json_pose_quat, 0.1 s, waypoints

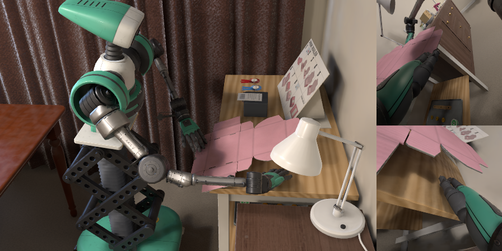R 646 -210 776, 25 17 -95, 33 91 25, 30, tips 55 104 74, 27 143 96, 4 153 102, -18 145 97, -39 121 88. L 304 124 732, 27 -22 -94, -38 87 -32, 29, tips 55 -104 74, 26 -143 96, 4 -154 102, -17 -145 97, -39 -120 89. Base. Camera 560 -1391 1798, -15 84 -52, 99 14 -5
{"right": {"position": [0.646, -0.210, 0.776], "rotation": [0.109, 0.181, 0.971, 0.110], "gripper": 0.030, "thumb": [0.055, 0.104, 0.074], "index": [0.027, 0.143, 0.096], "middle": [0.004, 0.153, 0.102], "ring": [-0.018, 0.145, 0.097], "little": [-0.039, 0.121, 0.088]}, "left": {"position": [0.304, 0.124, 0.732], "rotation": [0.107, -0.216, 0.960, -0.141], "gripper": 0.029, "thumb": [0.055, -0.104, 0.074], "index": [0.026, -0.143, 0.096], "middle": [0.004, -0.154, 0.102], "ring": [-0.017, -0.145, 0.097], "little": [-0.039, -0.120, 0.089]}, "base": [0.000, 0.000, 0.000]}

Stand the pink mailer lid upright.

{"right": {"position": [0.646, -0.209, 0.775], "gripper": 0.029, "thumb": [0.057, 0.104, 0.074], "index": [0.027, 0.144, 0.097], "middle": [0.004, 0.152, 0.103], "little": [-0.040, 0.123, 0.085]}, "left": {"position": [0.304, 0.124, 0.757], "rotation": [0.104, -0.222, 0.960, -0.138], "gripper": 0.030, "index": [0.026, -0.144, 0.096], "middle": [0.004, -0.153, 0.102], "ring": [-0.018, -0.144, 0.099], "little": [-0.040, -0.123, 0.085]}, "base": [0.000, 0.000, 0.001]}
